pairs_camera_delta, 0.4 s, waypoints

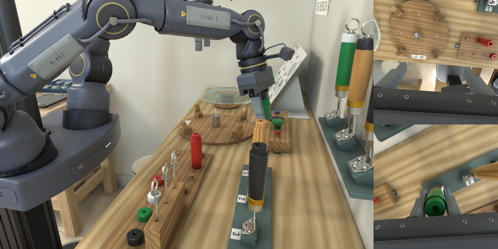R 195 -16 720, 25 95 20, -58 31 -75, 31. L 53 -257 927, 3 93 36, -27 36 -89, 110. Base. Camera 421, -3 -93 -37

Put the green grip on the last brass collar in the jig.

R: position x=+0 y=+13 z=+5 rotation rx=+0.0 ry=+0.2 rz=-0.3 grip=-30 | L: position x=+0 y=+0 z=+0 rotation rx=+0.0 ry=+0.0 rz=-0.1 | base forward=+0 left=+0 turn_left=+0.0
